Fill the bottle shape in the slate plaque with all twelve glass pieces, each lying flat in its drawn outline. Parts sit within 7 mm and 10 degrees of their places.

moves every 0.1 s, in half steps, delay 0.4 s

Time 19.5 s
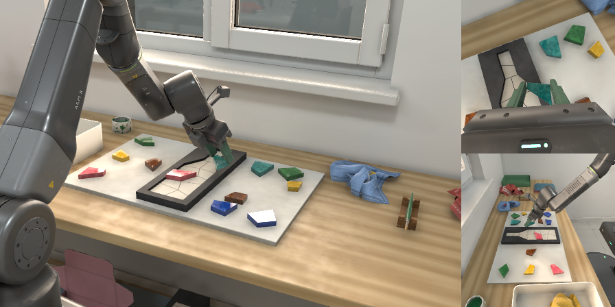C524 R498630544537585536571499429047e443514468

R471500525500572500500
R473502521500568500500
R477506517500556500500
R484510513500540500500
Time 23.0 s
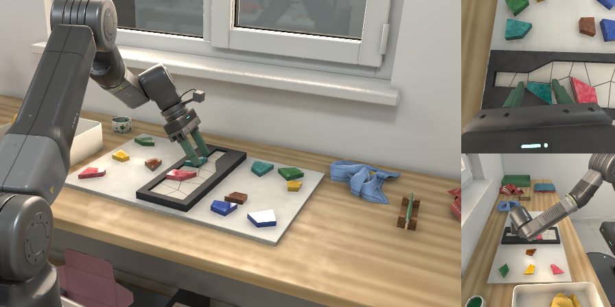C524 R485638556550585484469500405055e432539492

hold
R499490499
R496478501501502501500
R489472508503504509500
R481474515506506514500
R469478528510510524500
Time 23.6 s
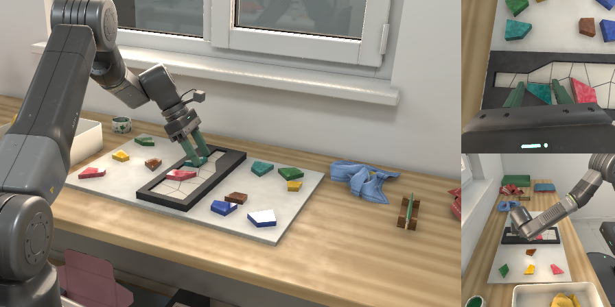C524 R486637556550585484469500405055e432539492

R454484539512514533500
R442490552517518543500
R432494562521522550500
R427496566525524551500
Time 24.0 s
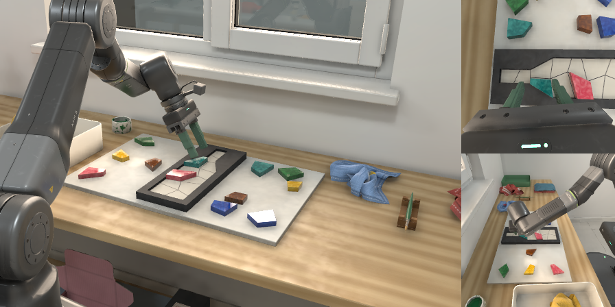C524 R482633559543589485466500406055e432537491

R424498566528524551500
R424498566531524551500
R424500566534524548500
R424500566535524547500
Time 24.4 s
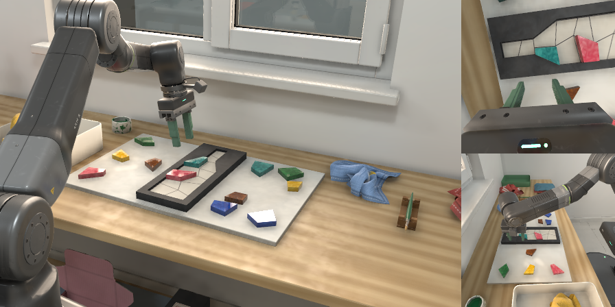C524 R470631571511599494453500412055e434540493

R426500564536522546500
R437508556534520540500
R449516545528516531500
R466520531520512520500
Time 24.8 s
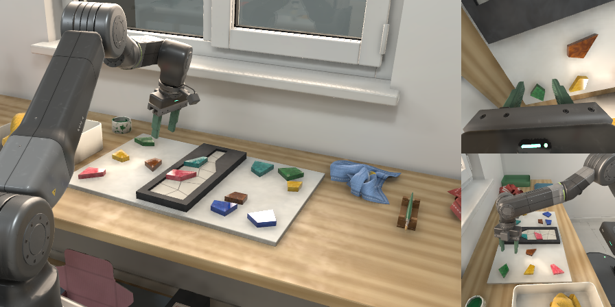C524 R454631586478596518438500422055e436542493

R480520517511508511500
R491512506506504506500
R497504500
hold
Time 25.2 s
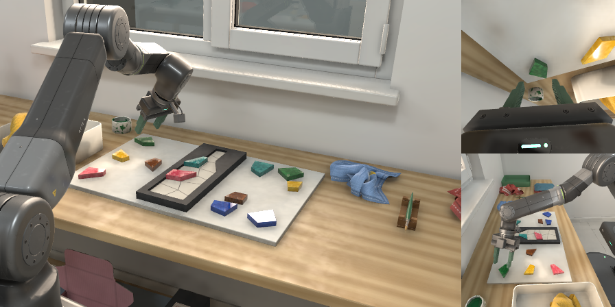C524 R442633598459581542428500430055e437543494

hold
R500508497
R500516497
R500520497
R500514497
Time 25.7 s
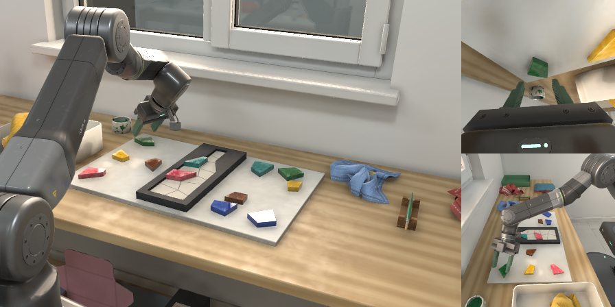C524 R440636600457578546426500432055e437544495

R500508497
R500504497
hold
hold
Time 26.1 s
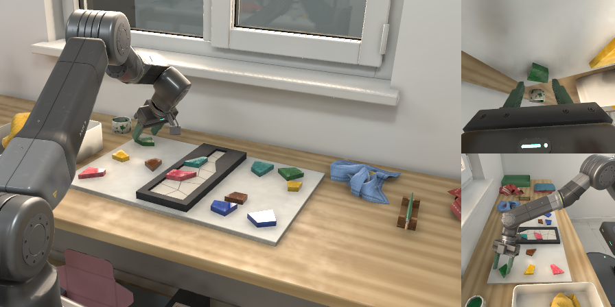C524 R440639600457578546426499432055e437546496

R501498499503500500460
R501498499503500500460
R500498497500500500460
hold
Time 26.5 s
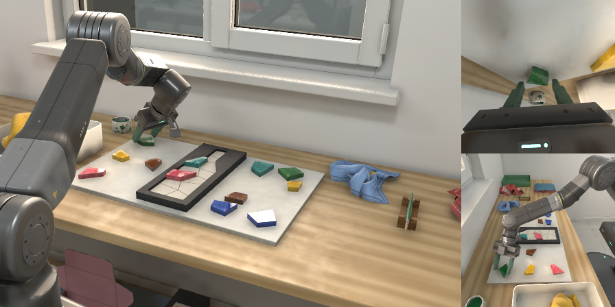C524 R440640599457578546426499432055e437547496

R499498499500500500460
R501498499500500500490
R501498499500500500490
R501498499500500500490
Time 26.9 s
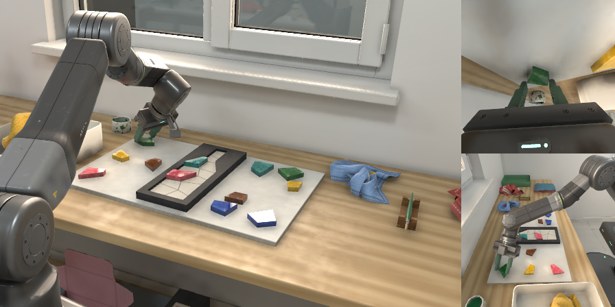C524 R440640600457578546426500432043e438547496

hold
hold
R500498497
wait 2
R501480496
R503462494500502500500
R510452487500506500500
R520456478500508500500
R533464465500514500500
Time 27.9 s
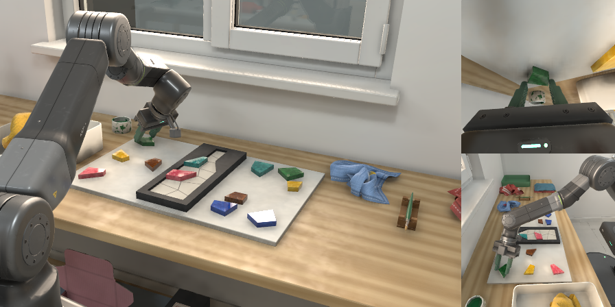C524 R440640600457578546426500432043e438547496

R544474451500520500500
R557484438500524500500
R566490430500528500500
R570496426500530500500
